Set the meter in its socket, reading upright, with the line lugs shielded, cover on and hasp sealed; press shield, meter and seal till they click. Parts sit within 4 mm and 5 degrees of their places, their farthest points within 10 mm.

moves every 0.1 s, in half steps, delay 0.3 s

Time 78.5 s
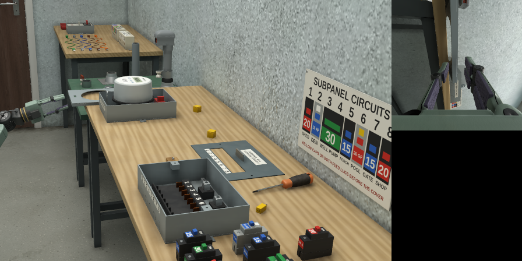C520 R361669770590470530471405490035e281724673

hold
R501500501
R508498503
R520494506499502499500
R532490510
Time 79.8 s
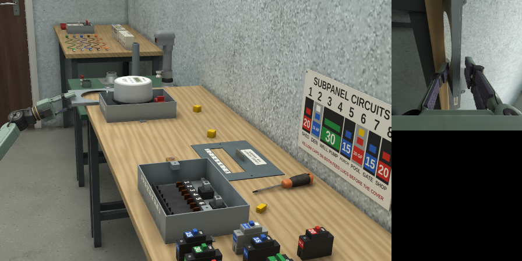C520 R372666775590467529468406490035e287721679

hold
R500500500500500500465
hold
hold
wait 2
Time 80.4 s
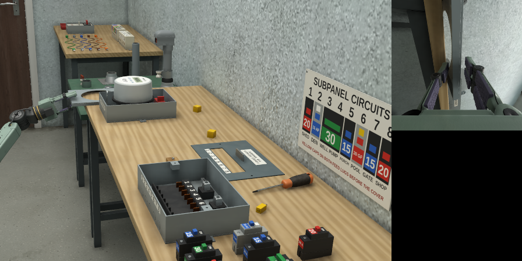C520 R373666775590467529469406490035e288721679

hold
hold
hold
hold
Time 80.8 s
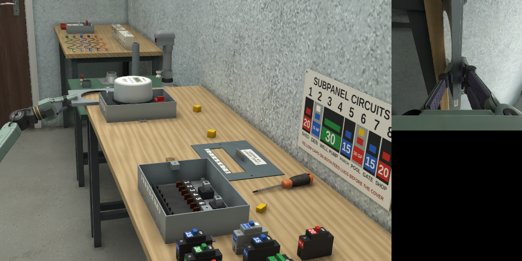C520 R373666775590467529469406490013e288721679

hold
R500498500
R500490500
R500478500
